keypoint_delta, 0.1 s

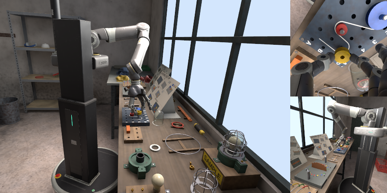R -21 447 1022, 13 99 -9, 66 -2 75, 34, tips 0 -21 175, 30 94 176, 0 37 178, -30 94 176. Base. Camera 531, 2 32 95, 100 -6 0

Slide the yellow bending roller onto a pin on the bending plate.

R500505500510500511491500489t500509497i500500500m500484496r500500500 B500500500
